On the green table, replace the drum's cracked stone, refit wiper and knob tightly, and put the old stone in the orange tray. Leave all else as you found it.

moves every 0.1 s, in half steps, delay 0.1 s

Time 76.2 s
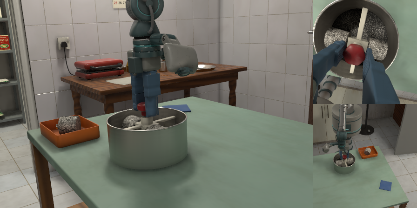C514 R492558440500600501547501412042e421433419

R497496501499504502500
hold
hold
R498498499500498500515
hold
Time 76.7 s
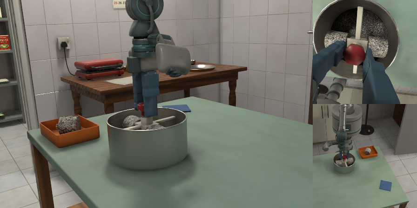C514 R492558440500600501545501411042e421433419

hold
hold
R497496501
hold
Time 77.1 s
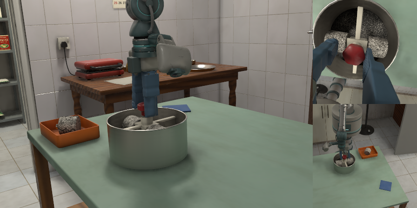C514 R492558440500600501546501411057e421433419

R499496502500492500500
R510496503498450499500
R519494506498406499500
R521496512500384500500
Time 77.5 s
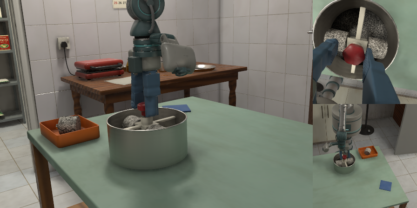C514 R494558440500600500566500425057e422435419

R513496520500380500500
R506498527500378500500
R498498528500378500500
R492496527500380500500
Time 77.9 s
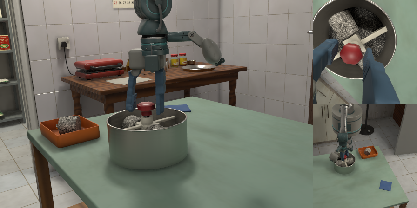C514 R496558445499600499600501505057e423438422

R488496524502380498500
R483496521503380499500
R477498515500380500500
R472498511500380500500
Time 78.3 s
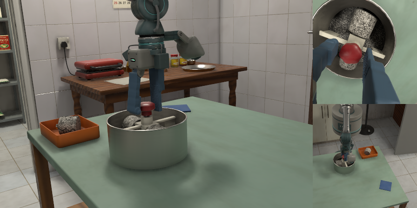C514 R494558450500600499558501581057e421436425

R469498506500380500500
R470496498500380500500
R472496494500380502500
R474498485500380502500
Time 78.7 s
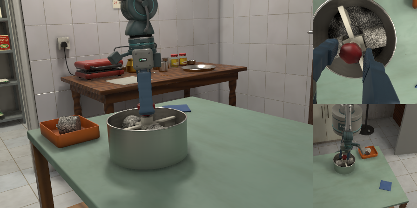C514 R488558451501600500472501596057e418431425

R475498481499380502500
R479496475499380502500
R485496474499380501500
R491496471498380501500
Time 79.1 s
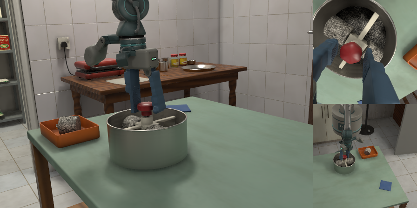C514 R483558447500600500408500538057e416428423

R498498471498380501500
R509498474498380500500
R516498478498388500468
R512498488500430500500
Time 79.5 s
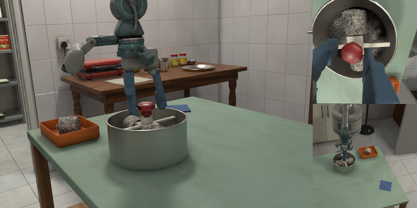C514 R484558442500600500412500452057e417428420

R502498497500474500500
hold
hold
hold
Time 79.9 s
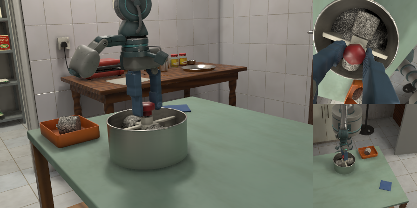C514 R485558441500600501425500434042e418429420

R497498500498510499500
R493498508500550500500
R492498516500594500500
R495498520501616498500
